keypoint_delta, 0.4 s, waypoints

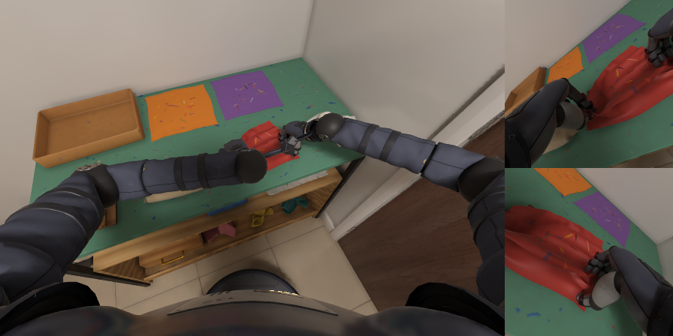R 124 609 463, -7 100 -2, -47 -2 88, 45, tips 15 15 124, 21 75 126, 4 76 125, -13 75 122, -28 76 109. L -33 563 368, 0 99 12, 39 12 -91, 0, tips 10 -45 123, 21 -52 126, 4 -59 123, -12 -50 122, -28 -52 109. Base. Head 0 58. Camera 1404, 0 85 53, 100 0 0

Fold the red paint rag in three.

R501502496495499509509501483t501507500i500491500m500492500r500492500l500492500 L500499501501501500501501500t509472485i498520490m500504499r500500500l500500500 B500500500 E501500
